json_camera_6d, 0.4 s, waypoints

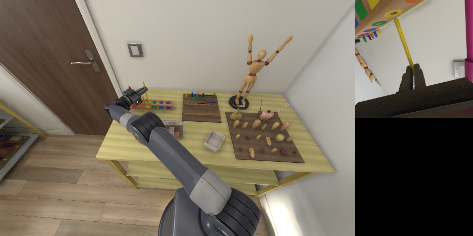R -198 -177 807, 61 -60 51, -79 -47 39, 6. Base. Head 4 50. Camera 662, 0 -64 -77
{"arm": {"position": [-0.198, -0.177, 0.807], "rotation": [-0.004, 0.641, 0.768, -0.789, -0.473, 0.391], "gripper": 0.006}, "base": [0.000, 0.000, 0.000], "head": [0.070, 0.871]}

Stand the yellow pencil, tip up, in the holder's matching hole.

{"arm": {"position": [-0.198, -0.173, 0.811], "rotation": [0.006, 0.641, 0.767, -0.784, -0.474, 0.402], "gripper": 0.000}, "base": [0.000, 0.000, 0.000], "head": [0.070, 0.868]}
